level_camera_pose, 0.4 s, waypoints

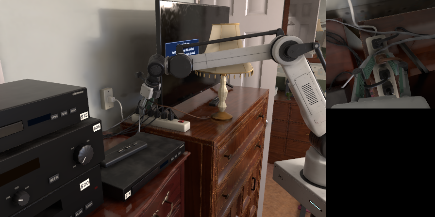R -95 394 1219, -26 90 35, 59 -14 80, 32. Base. Camera 1693, -1 30 95, 100 2 0
R476598555474590535559486580032 B500500500

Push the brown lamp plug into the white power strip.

R478594552484594531561485578032
